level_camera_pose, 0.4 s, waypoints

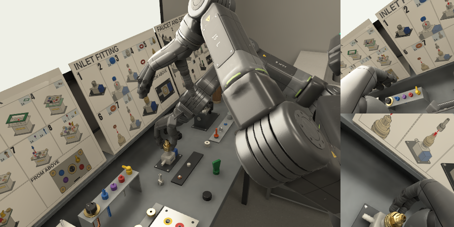R -45 565 748, 0 100 0, -84 0 54, 23, tips 16 29 124, 24 65 126, 6 68 125, -10 40 60, -21 40 54. L -22 289 601, 0 100 0, 97 0 -23, 96, tips 15 12 123, 21 -106 124, 4 -106 125, -13 -107 122, -28 -104 102. Base. Camera 638, -3 51 86, 100 6 0
R489641437500600500416500554023t500500500i500500500m500500500r500500500l500500500 L494572400500600500597500477096t500500500i500500500m500500500r500500500l500500500 B500500500

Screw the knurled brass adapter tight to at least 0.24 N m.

R489641437501600500496500600008t501516495i498491498m500490497r500501497l500501498
